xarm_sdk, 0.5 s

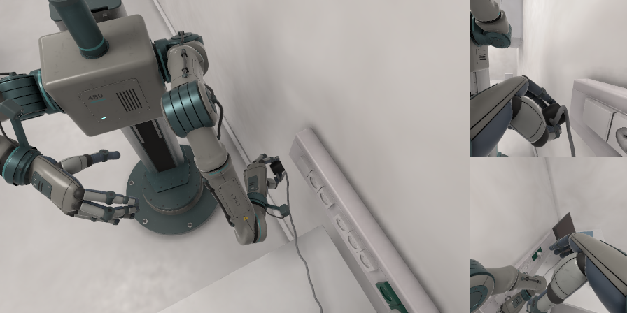R 423 16 1215, -6 83 -55, 97 18 17, 93, tips 15 -10 122, 21 103 119, 4 105 123, -13 105 119, -28 101 98. L 369 366 885, -33 72 -61, 92 9 -38, 31, tips 13 -19 122, 26 -66 123, 6 -63 123, -8 -28 64, -17 -31 56. Camera 665 139 1719, -40 14 -91, 32 95 0
right.set_servo_cartesian([423.3, 16.1, 1215.1, 162.8, -54.7, 114.9])
right.set_gripper_position(850)
right.move_thumb(14.8, -9.7, 122.0)
right.move_index(21.3, 103.4, 119.1)
right.move_middle(3.9, 105.1, 122.9)
right.move_ring(-12.6, 105.4, 119.5)
right.move_little(-28.3, 101.5, 98.4)
left.set_servo_cartesian([368.7, 365.8, 885.5, -148.0, -44.2, 72.3])
left.set_gripper_position(282)
left.move_thumb(13.3, -18.7, 122.2)
left.move_index(25.6, -66.2, 123.3)
left.move_middle(6.4, -63.1, 123.1)
left.move_ring(-8.0, -28.5, 64.1)
left.move_little(-17.0, -30.9, 56.2)

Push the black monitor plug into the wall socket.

right.set_servo_cartesian([423.0, 15.9, 1215.3, 162.8, -54.7, 115.0])
left.set_servo_cartesian([366.4, 370.6, 886.8, -147.8, -36.8, 71.6])
left.set_gripper_position(147)
left.move_thumb(18.8, -53.6, 110.0)
left.move_index(21.0, -47.1, 118.3)
left.move_middle(5.2, -47.1, 115.7)
left.move_ring(-8.2, -28.6, 62.7)
left.move_little(-16.9, -30.9, 56.7)
